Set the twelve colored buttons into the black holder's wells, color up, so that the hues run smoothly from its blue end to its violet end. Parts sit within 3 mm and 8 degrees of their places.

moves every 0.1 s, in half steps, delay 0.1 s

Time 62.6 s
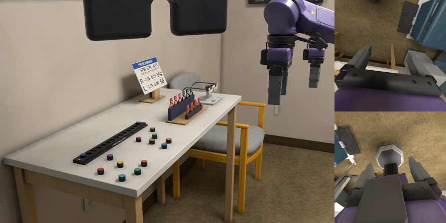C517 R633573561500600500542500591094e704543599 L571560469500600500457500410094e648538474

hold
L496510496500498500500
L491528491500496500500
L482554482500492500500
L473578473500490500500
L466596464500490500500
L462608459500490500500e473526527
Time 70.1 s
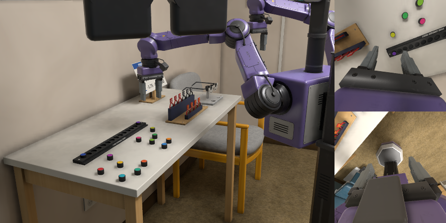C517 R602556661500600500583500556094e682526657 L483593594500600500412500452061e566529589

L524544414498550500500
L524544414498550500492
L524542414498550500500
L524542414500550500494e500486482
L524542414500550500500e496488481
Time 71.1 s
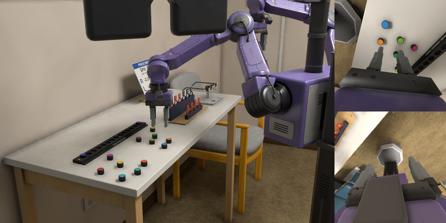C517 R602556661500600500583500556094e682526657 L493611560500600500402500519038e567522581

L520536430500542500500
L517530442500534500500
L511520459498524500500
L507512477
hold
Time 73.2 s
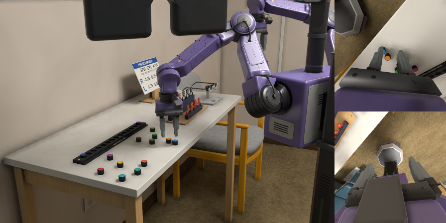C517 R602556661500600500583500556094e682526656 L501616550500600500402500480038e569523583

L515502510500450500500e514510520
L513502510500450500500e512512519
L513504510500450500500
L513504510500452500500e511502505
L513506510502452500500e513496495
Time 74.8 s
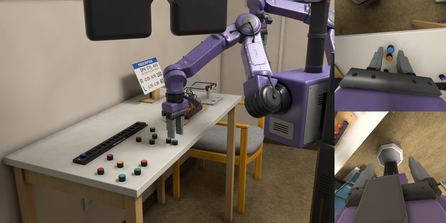C517 R602556661500600500583500556094e682526656 L506618554500600500434500425038e573525586

L500530500
L500518500
hold
hold
L500500500500500500468
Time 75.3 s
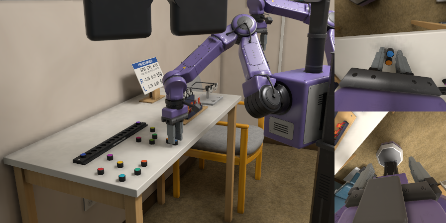C517 R602556661500600500583500556094e682526656 L506623554500600500434500425032e571525586

hold
hold
hold
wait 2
L500482500
L496462498500502500500
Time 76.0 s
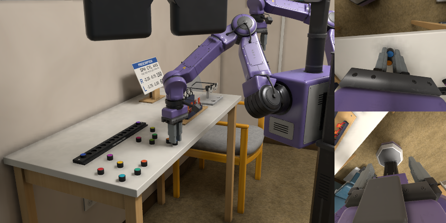C517 R602556661500600500583500556094e682526656 L506623554500600500434500425020e571525586

L481436494500510500500e511490489
L459428485500520500500
L434440478500534500500
L413462472500544500500
L401484469500550500500e414498458
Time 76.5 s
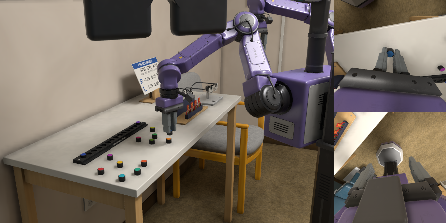C517 R602556661500600500583500556094e682526657 L500612552500600500426500433020e571523583

L395494466500552500500
L395498466500552502500
L395500466500552502500
L395500466500552502500e413522450
L395502466500552502500
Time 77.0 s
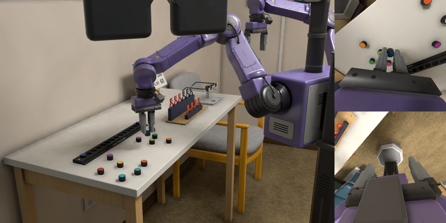C517 R602556661500600500583500556094e682526657 L479610545501600501407501463020e553523573

L393502466500552502500
L395504466500552502500
L395506466500552502500
L395510468500552502500
L393514468500554502500e420566443
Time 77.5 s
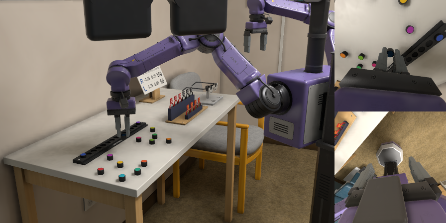C517 R602556661500600500583500556094e682526657 L456611538501600500400501502020e533532559

L393518468500554502500
L397522468500552502500
L403524471502548502500
L416520474502540502500
L434516478502532502500
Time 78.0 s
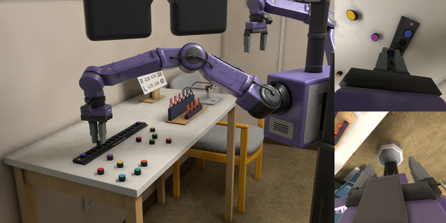C517 R602556661500600500583500556094e682526657 L438615532501600500406501533020e521545549

L459510485500520502500
hold
L492500497500504502500
hold
hold
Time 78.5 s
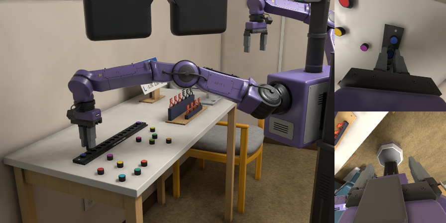C517 R602556661500600500583500556094e682526657 L431616530500600500410500544020e514558542

hold
L496502504
L494504503
L494512503
L496522502
L498526502
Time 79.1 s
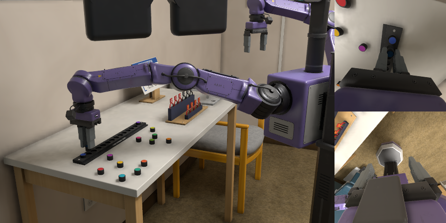C517 R602556661500600500583500556094e682526657 L430617530500600500410500544020e513560542

L500526500
L502520500
L500514500
hold
L500504500
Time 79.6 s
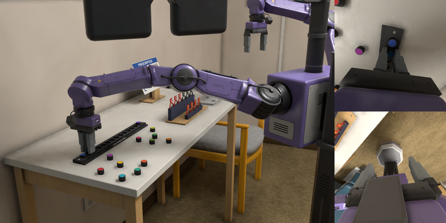C517 R602556661500600500583500556094e682526657 L430622530500600500410500544020e513561542

hold
hold
hold
L500500500500500500512
hold
hold
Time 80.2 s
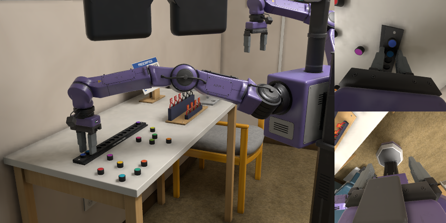C517 R602556661500600500583500556094e682526657 L430622530500600500410500544032e513561542

hold
L502490500
L502474498
L512458487
L528448465
L551456439500500500503e535418496
L570470415
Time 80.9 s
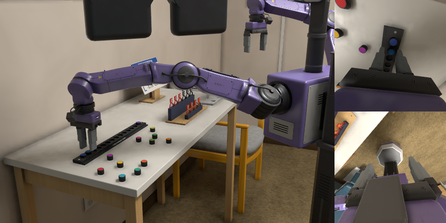C517 R602556661500600500583500556094e682526657 L431617528500600500410500544032e514557541

L584484401
L589494391
L589500389500500498503
L589506389e539452476
L589512393e530464485
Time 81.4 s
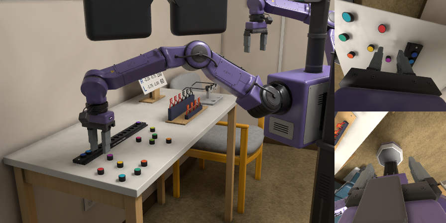C517 R602556661500600500583500556094e682526656 L447613510500600500410499544038e524541538

L584518399498500500500e521474494
L575520410e513486495
L563520425e504496500
L545516445e498502504
L526510469
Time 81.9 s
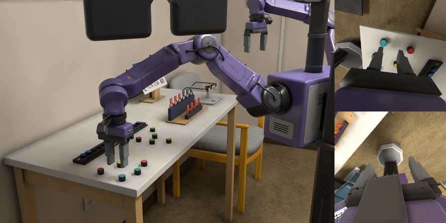C517 R602556661500600500583500556094e682526656 L464617489500600501410500544038e528536536

hold
hold
hold
L496514500
L492528497500500500494
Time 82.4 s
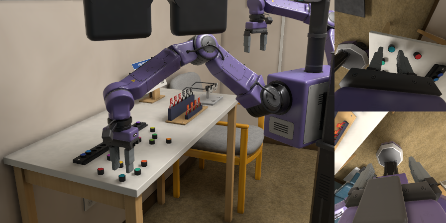C517 R602556661500600500583500556094e682526657 L466618486500600500410500544038e528536536

L492536497
L496532500
hold
L502508500
hold
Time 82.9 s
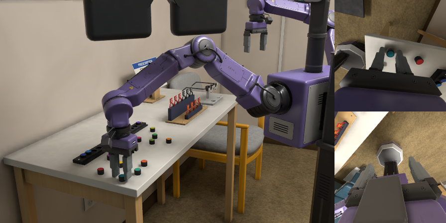C517 R602556661500600500583500556094e682526657 L465623486500600500410500544032e526538535

L500500500500500500468
hold
hold
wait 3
L500480500
L498462504
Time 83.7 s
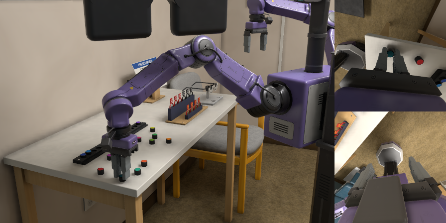C517 R602556661500600500583500556094e682526657 L465623486500600500410500544020e526538535

L485438522
L473432545
L453444579e500496536
L438466604e489510543
L428488621e481522546
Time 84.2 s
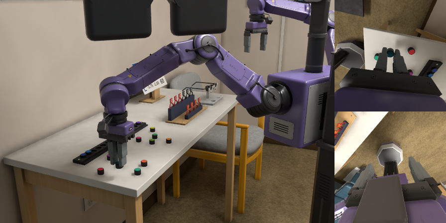C517 R602556661500600500583500556094e682526657 L461613492500600500410500544020e528535538

L423498628e477530542
L423504628e474536537
L423508626e470544535
L428514623
L431520615
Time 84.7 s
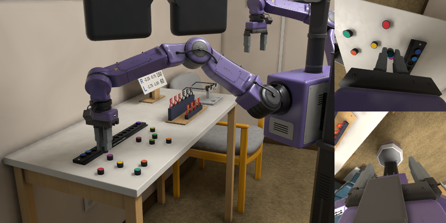C517 R602556661500600500583500556094e682526656 L446612516500600499410501544020e523541546

L440522600
L453520579
L470514549
hold
hold
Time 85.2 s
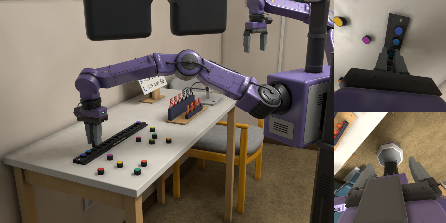C517 R602556661500600500583500556094e682526657 L435616536500600500410500544020e517552550

hold
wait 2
L496502502
L494504503
L494514503
L496522502
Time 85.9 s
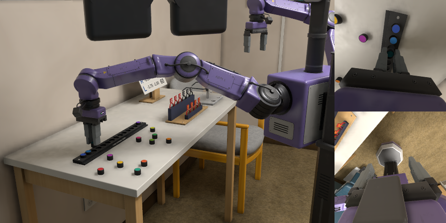C517 R602556661500600500583500556094e682526656 L434617536500600500410500544020e516554549

L498528500
L500526500
L500520500
L500514500
hold
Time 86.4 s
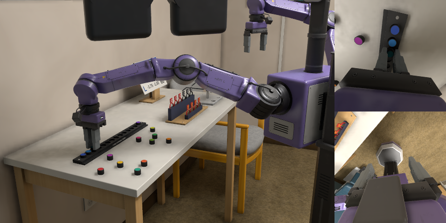C517 R602556661500600500583500556094e682526656 L433621536500600500410500544019e515556550

L502504500
hold
hold
hold
L500500502500500500512
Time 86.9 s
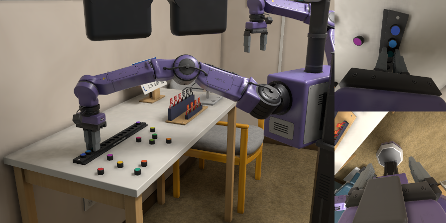C517 R602556661500600500583500556094e682526656 L433622536500600500410500544019e515555550

hold
hold
L500500500
L500496498
L502482498
L507464495
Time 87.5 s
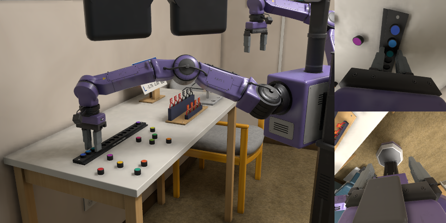C517 R602556661500600500583500556094e682526656 L433622536500600500410500544031e515555550

L525450479
L547446457500500500503e534434506
L574460432e547418509
L592476414e553416508
L604490403e554422500
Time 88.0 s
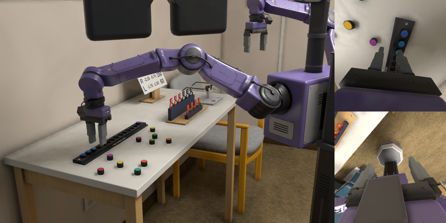C517 R602556661500600500583500556094e682526656 L441614530500600500410500544034e520546550

L608498400500500498504e553432494
L610504398e550442490
L608510400e544452485
L606516403e538460482
L599520411e531468479
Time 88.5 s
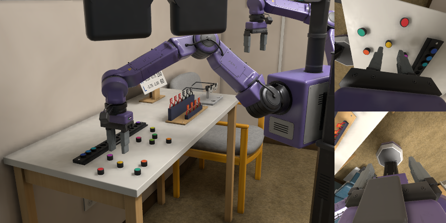C517 R602556661500600500583500556094e682526656 L462614510500600501410500544038e530533549

L583522423e524478481
L567520439e516486484
L543514461
L522506480498500500500
hold
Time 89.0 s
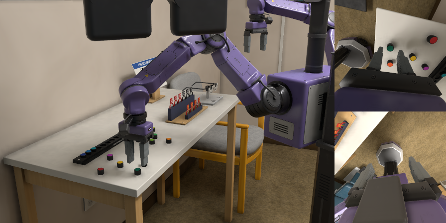C517 R602556661500600500583500556094e682526656 L476617497500600501410500544038e535528545

hold
L500500500
hold
L496502500
L492506497
L490514497
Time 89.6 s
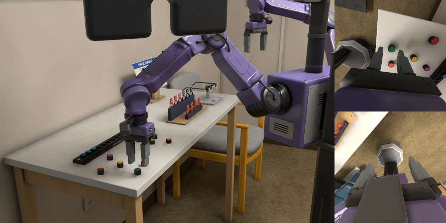C517 R602556661500600500583500556094e682526656 L476618496500600500410500544038e535528545

L492524497
L496530500500500500494
L500528500
L502522500
hold
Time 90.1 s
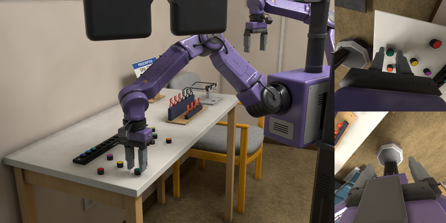C517 R602556661500600500583500556094e682526656 L475622496500600500410500544032e533530544

hold
hold
L500500500500500500468
hold
hold
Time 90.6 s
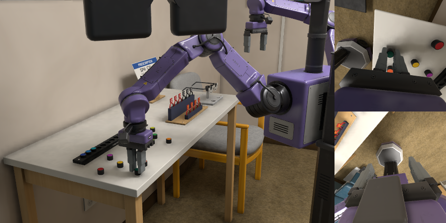C517 R602556661500600500583500556094e682526656 L476623496500600500410500544020e533530544

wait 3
L500480502
L496460504
L484438520
L467430543e511490523
L441444574e498502532
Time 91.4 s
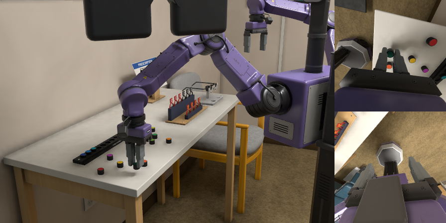C517 R602556661500600500583500556094e682526656 L474617497500600500410500544020e534529544

L420466598e484518536
L409488612e472530535
L404498618e466538532
L404504620e461544528
L404508618e457552523
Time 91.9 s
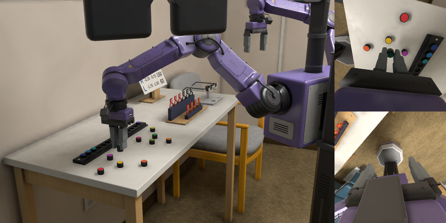C517 R602556661500600500583500556094e682526656 L458612517501600499410501544020e531532551

L408516614e454560519
L413520609e452566515
L425522592e457564509
L441520572e465558504
L463514544e478540501
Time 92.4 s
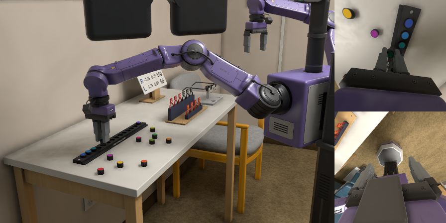C517 R602556661500600500583500556094e682526657 L441615538501600499410501544020e522544555

L481508522
hold
hold
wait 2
L496502502
L494504501
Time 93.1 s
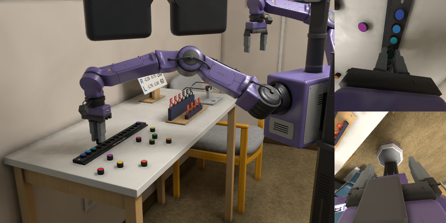C517 R602556661500600500583500556094e682526656 L437616542500600500410500544020e519549555

L494514501
L496522500
L498528500
L500526500
L500522500
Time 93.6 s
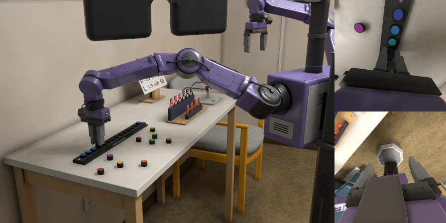C517 R602556661500600500583500556094e682526656 L436620542500600500410500544020e518551555

L500516500
hold
hold
hold
L502500500500500500511
